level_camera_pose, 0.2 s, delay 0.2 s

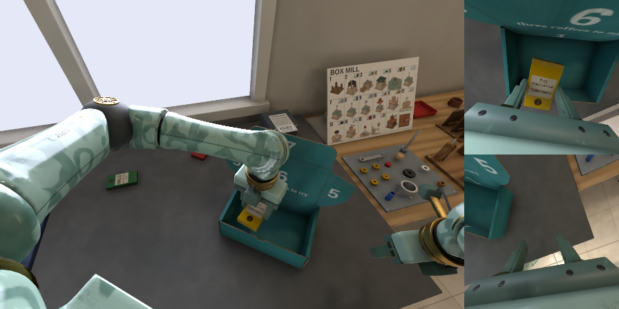R 332 478 182, -1 96 27, 100 -1 9, 57. L 62 512 304, -1 100 0, 85 1 -53, 54. Base. Head 25 46. Camera 629, 0 72 70, 100 0 0
R583620296499596527600499509057 L515628326499600500585501447054 B500500500 E500500

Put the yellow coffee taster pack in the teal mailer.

L534638325500600501591500459053
